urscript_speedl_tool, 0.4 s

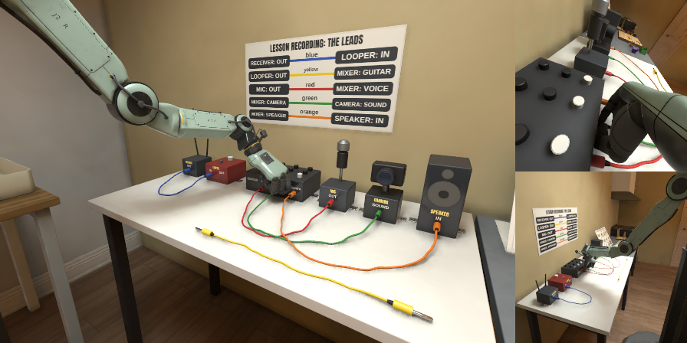R 66 351 878, 12 97 22, 71 7 -70, 0, tips 18 42 128, 25 64 132, 8 54 76, -14 52 67. Base. Camera 375, 0 30 96, 100 1 0

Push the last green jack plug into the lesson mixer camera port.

speedl(in_tool([-0.006, -0.001, -0.035, 0.00, 0.00, 0.00]), a=5)
rq_move(251)
set_thumb([0.000, -0.008, 0.003])
set_index([0.000, 0.008, 0.001])
set_middle([0.000, 0.000, 0.000])
set_ring([0.000, 0.000, 0.000])
set_base([0.001, 0.000, 0.001])
